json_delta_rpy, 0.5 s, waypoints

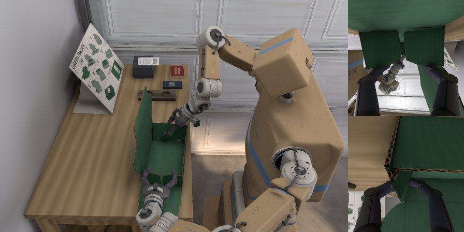R 457 -106 866, 60 -2 -80, 4 100 0, 15, tips 0 -19 144, 0 13 143. L 453 135 897, -4 -98 -21, 100 -5 2, 74, tips 0 45 146, 0 -45 147. Base. Camera 362 853 1825, 5 -74 -67, -100 -7 1

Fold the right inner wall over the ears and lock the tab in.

{"right": {"position": {"x": 2.1, "y": -4.5, "z": -2.6}, "rotation": {"roll": -0.1, "pitch": -5.9, "yaw": 0.2}, "grip": 0.00, "thumb": {"thumb_x": 0.0, "thumb_y": 15.7, "thumb_z": -6.1}, "index": {"index_x": 0.0, "index_y": -16.9, "index_z": -6.9}}, "left": {"position": {"x": -0.1, "y": 0.1, "z": -4.4}, "rotation": {"roll": 0.1, "pitch": 0.5, "yaw": 0.1}, "grip": 0.56, "thumb": {"thumb_x": 0.0, "thumb_y": 0.0, "thumb_z": -1.0}, "index": {"index_x": 0.0, "index_y": 2.0, "index_z": -1.0}}, "base": {"forward": 0.0, "left": 0.1, "turn_left": 0.0}}
